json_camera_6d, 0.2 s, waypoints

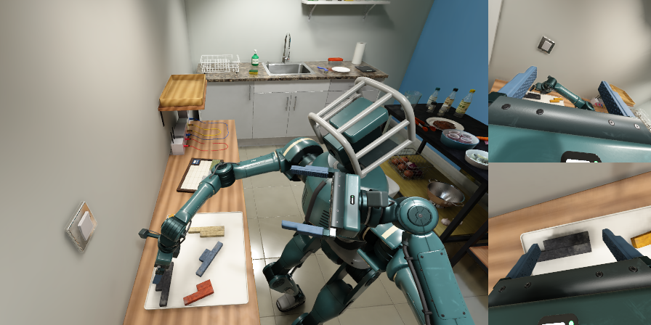R -300 363 862, -39 75 53, -7 -60 80, 110. L 97 67 484, -96 -12 27, 24 -84 48, 110. Base. Camera 880, 1 -80 -60
{"right": {"position": [-0.300, 0.363, 0.862], "rotation": [-0.919, -0.275, -0.284, -0.067, -0.600, 0.797], "gripper": 0.110}, "left": {"position": [0.097, 0.067, 0.484], "rotation": [-0.168, -0.525, -0.834, 0.240, -0.842, 0.482], "gripper": 0.110}, "base": [0.000, 0.000, 0.000]}

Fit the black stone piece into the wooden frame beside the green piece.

{"right": {"position": [-0.302, 0.375, 0.857], "rotation": [-0.917, -0.279, -0.286, -0.067, -0.597, 0.799], "gripper": 0.110}, "left": {"position": [0.097, 0.067, 0.484], "rotation": [-0.168, -0.526, -0.834, 0.241, -0.842, 0.482], "gripper": 0.110}, "base": [0.000, 0.000, 0.000]}
